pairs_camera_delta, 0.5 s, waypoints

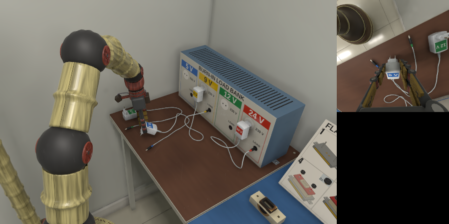R -109 59 1237, 11 77 63, -15 -61 78, 42. Base. Camera 883, 1 -79 -62

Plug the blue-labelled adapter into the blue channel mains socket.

position x=+17 y=-65 z=-10 rotation rx=-4.1 ry=-25.4 rz=-35.4 grip=-12 | base forward=+0 left=+0 turn_left=+0.0
